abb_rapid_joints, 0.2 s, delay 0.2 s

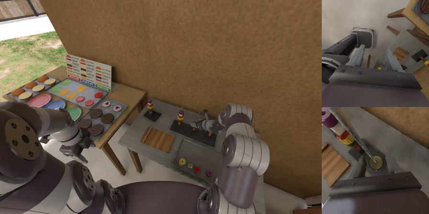R joints 19 47 41 71 115 33 26, 585 -252 132, 64 30 -71, 43 -90 0, 57. L joints 34 2 -14 148 0 44 -129, 245 310 382, 0 0 -100, 100 -9 0, 60. Torso joints 832. Base. Camera 22 0 908, 68 1 -73, 1 -100 0
T_ROB_R: MoveAbsJ [18.8,47.2,41.1,71.2,115.1,32.7,26.5], vmax, fine, tool0;
T_ROB_R: g_MoveTo 56.6;
T_ROB_L: MoveAbsJ [33.6,2.1,-13.8,147.7,0.0,44.2,-128.9], vmax, fine, tool0;
T_ROB_L: g_MoveTo 59.9;
Set_torso [832.0];
Set_base [0.0,0.0,0.0];

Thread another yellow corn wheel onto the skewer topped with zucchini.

T_ROB_R: MoveAbsJ [19.5,46.0,42.1,72.2,115.4,33.2,25.4], vmax, fine, tool0;
Set_base [0.0,-0.1,0.0];
